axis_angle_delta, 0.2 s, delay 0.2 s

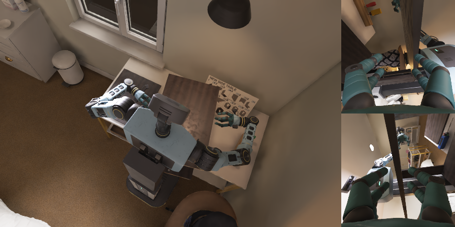R 419 -207 1168, -43 90 0, -12 -5 -99, 40, tips 18 -28 131, 19 28 131, -19 29 131, -19 -28 131. L 283 208 1117, -17 -98 -4, -23 0 97, 64, tips 18 40 131, 19 -40 131, -19 -40 131, -19 40 131. Base. Camera -253 -136 2448, 38 14 -91, 52 -85 8

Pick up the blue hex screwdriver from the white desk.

right position: 0.0 0.0 0.0; gripper: 4.1; thumb: 0.0 -0.1 0.0; index: 0.0 0.0 0.0; middle: 0.0 0.0 0.0; ring: 0.0 0.0 0.0
left position: -0.5 0.2 -3.4; rotation: 0.17 -0.70 -0.70 20.5; gripper: 6.5; thumb: 0.0 0.0 0.0; index: 0.0 0.0 0.0; middle: 0.0 0.0 0.0; ring: 0.0 0.0 0.0
base: 0.0 0.0 0.0
